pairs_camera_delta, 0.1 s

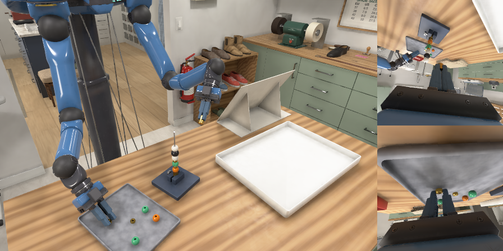R -263 311 836, 59 80 10, 49 -46 75, 16. L 54 -33 990, -26 93 -24, 94 18 -30, 5. Base. Camera 730, 0 -85 -52

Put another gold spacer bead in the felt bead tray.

R: position x=+0 y=+3 z=+2 rotation rx=+0.0 ry=+0.0 rz=+0.0 grip=+26 | L: position x=+0 y=+0 z=+0 grip=-5 | base forward=+0 left=+0 turn_left=+0.0
